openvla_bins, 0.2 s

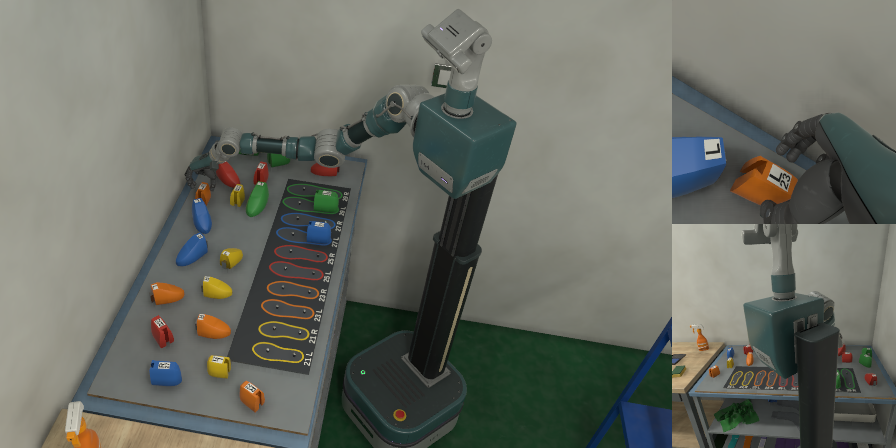R -452 -129 2211, -7 73 68, -97 -21 12, 51, tips 15 14 124, 23 79 126, 6 80 126, -10 40 66, -21 39 59. Base. Camera 1519, 7 -73 -68

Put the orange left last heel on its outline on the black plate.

127 139 139 129 128 128 101 128 136 128 128 122 128 128 120 128 128 128 128 128 128 128 128 128 128
